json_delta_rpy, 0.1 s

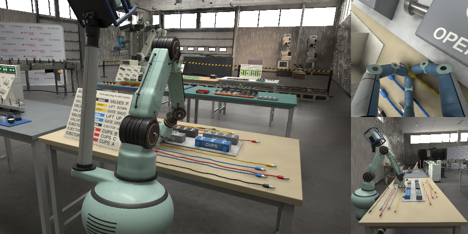R 353 150 8, 2 57 -82, -2 -82 -57, 11, tips 0 -12 130, 13 5 133, -14 6 133. Base. Camera -807 -483 510, 89 39 -25, 41 -91 3

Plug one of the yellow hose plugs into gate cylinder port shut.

{"arm": {"position": {"x": 0.2, "y": -2.7, "z": 8.1}, "grip": 0.00, "middle": {"middle_x": 1.0, "middle_y": 0.4, "middle_z": -0.8}}}
